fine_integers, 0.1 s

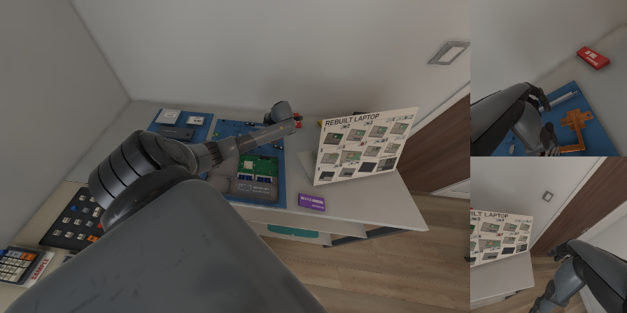R 582 -241 430, 0 0 -100, 100 0 0, 96, tips 17 -13 122, 29 106 123, 6 107 125, -18 107 121. L 647 368 57, -4 -3 -100, -62 -79 5, 10, tips 17 -28 107, 26 -65 109, 6 -44 75, -13 -40 67. Base. Head 48 55. Camera 99 53 662, 39 43 -82, 74 -68 0
58185,-24146,42954,-22205,-22218,-1,9600,1685,-1271,12193,2906,10597,12349,560,10701,12461,-1797,10680,12108,64745,36809,5711,29328,-10110,-519,991,1732,-2789,10737,2558,-6485,10908,560,-4373,7476,-1310,-4023,6670,0,0,0,8291,9545

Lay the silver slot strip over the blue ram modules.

58155,-24166,42964,-22205,-22217,0,9600,1682,-1267,12195,2905,10593,12351,560,10697,12462,-1797,10676,12109,66366,41330,4990,30639,-7934,266,994,1737,-2776,10744,2611,-6486,10906,560,-4374,7487,-1316,-4022,6681,1,1,-1,8280,9541
